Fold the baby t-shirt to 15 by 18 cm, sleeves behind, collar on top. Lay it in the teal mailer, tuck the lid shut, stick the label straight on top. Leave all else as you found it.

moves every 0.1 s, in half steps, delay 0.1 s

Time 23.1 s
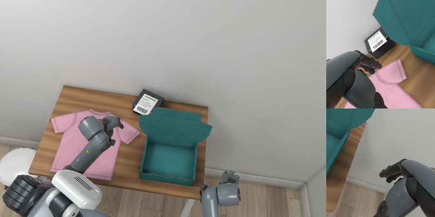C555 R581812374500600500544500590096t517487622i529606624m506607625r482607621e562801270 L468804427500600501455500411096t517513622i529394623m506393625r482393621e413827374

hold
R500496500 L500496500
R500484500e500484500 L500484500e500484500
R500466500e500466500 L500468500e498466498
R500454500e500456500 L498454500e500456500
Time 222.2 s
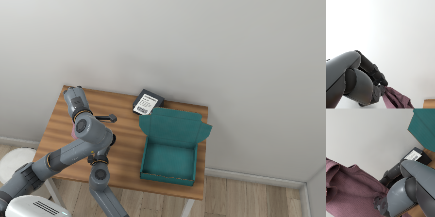C555 R447791425433508574574500567003t518539620i524557622m506560622r486559621e509805302 L439739426471579554536562430000t515453620i524443625m506448624r487452621e401780366

Rt502517493i499488496m500494498r500497500
Rt502518493m500493498
Ri499487496m500493498r500497500
Rt502519492m500493498r500497500
Ri499486495m500492498
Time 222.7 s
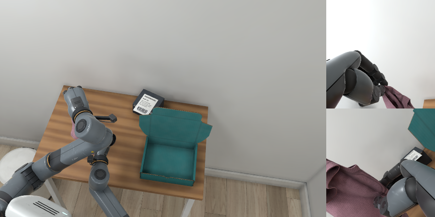C555 R447791425433508574574500567002t518539621i524557624m506558623r487555621e509805303 L439739426471579554536562430000t515453620i524443625m506448624r487452621e401780366

Rt502521491i499485494r500497500
Rm500492497
Rt502522491
Ri499485494m500492497r500498500
hold
Ri499484494
Rt502523490m500491496r500498499
hold
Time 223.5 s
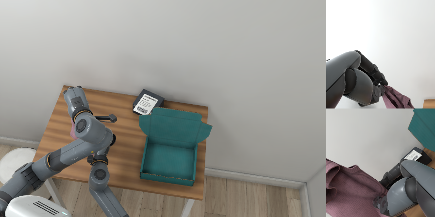C555 R447791425433508574574500567001t518538622i524556624m506556624r487552621e509805303 L439739426471579554536562430000t515453620i524443625m506448624r487452621e401780366

Ri499484493
Rt502524490r500498500
Rm500491496
Ri499483493
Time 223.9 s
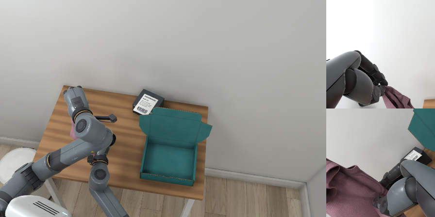C555 R447791425433508574574500567001t518538622i524556625m506556625r487551621e509805303 L439739426471579554536562430000t515453620i524443625m506448624r487452621e401780366

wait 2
Rt502525489
Rm500490496
hold
Rr500498499
Ri499482493
hold
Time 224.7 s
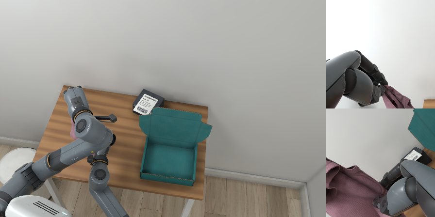C555 R447791425433508574574500567001t518538623i524556625m506555625r487550621e509805303 L439739426471579554536562430000t515453620i524443625m506448624r487452621e401780366

Rr500498500
Rt503526488m500490495
hold
hold
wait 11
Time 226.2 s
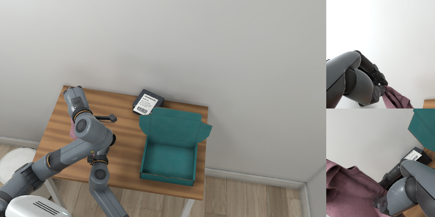C555 R447791425433508574574500567001t518537623i524555625m506555625r487549622e509805303 L439739426471579554536562430000t515453620i524443625m506448624r487452621e401780366

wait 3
R505496497501500496500 L498500500500502500500e503506495
R510494494502498492500 L494500499500506500500e503514488
R513494495501498488500 L493500496500508498500e501516486
R515492495499498487500 L490500498500508500500e499516485
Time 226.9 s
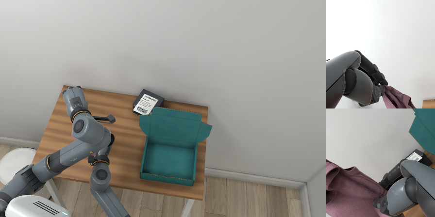C555 R449790425433511574574496568001t518537623i524555625m506555625r487549622e511805302 L438739426474579555534561429000t515453620i524443625m506448624r487452621e401783364

R513490497499498487500 L490502498500508500500
R515492497499498485500 L490502498500508500500
R517488496501496484500i499482492 L490502498500508500500
R517486496501496484500e535488508 L488502499500510500500e496516483
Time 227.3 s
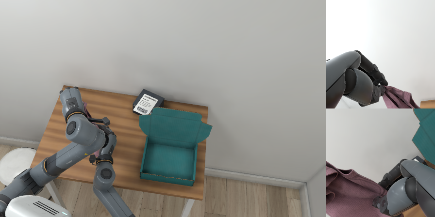C555 R452788424433519572571488569001t518537623i524555625m506555625r487549622e517803303 L436740426477579557529561427000t515453620i524443625m506448624r487452621e399785362

R517484498500498482500 L488502499500512500500e498520479
R517484496500498482500 L488502497500512500500e496520481
R515484495500496482500 L488502497500512500500e491516484
R515480495500496482500 L486502499500512500500
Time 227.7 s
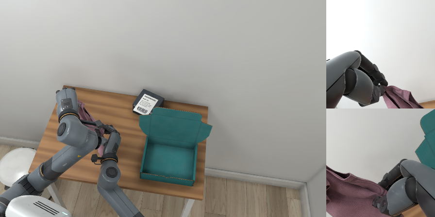C555 R456785423435528571567478571001t518537623i524555625m506555625r487549622e524800305 L433740426482579559522561424000t515453620i524443625m506448624r487452621e398789358

R515478495498496479500 L486502499502512500500
R515478497498496479500 L486502497500512500500
R513476497500496480500 L484502497500512500500
R513476495500496480500 L484502499500514500500
